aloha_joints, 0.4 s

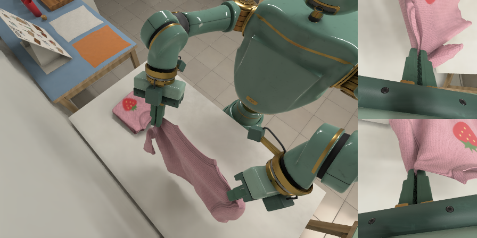R joints 104 19 -59 66 -147 120 157, 617 -115 527, 45 21 -87, -44 90 -1, 3. L joints 136 22 -121 69 -82 79 -107, 615 144 525, 46 -16 -88, -71 52 -47, 3. Torso joints 400. Base. Camera 702 67 948, -28 -31 -91, -71 71 -2
[2.380, 0.379, -2.106, 1.202, -1.438, 1.375, -1.868, 0.03, 1.820, 0.324, -1.036, 1.155, -2.573, 2.095, 2.743, 0.02, 0.400, 0.000, 0.000, 0.000]

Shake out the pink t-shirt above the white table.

[2.299, 0.322, -2.107, 1.085, -1.476, 1.310, -2.037, 0.01, 1.785, 0.271, -1.007, 1.021, -2.580, 1.958, 2.693, 0.03, 0.400, 0.000, 0.000, 0.000]
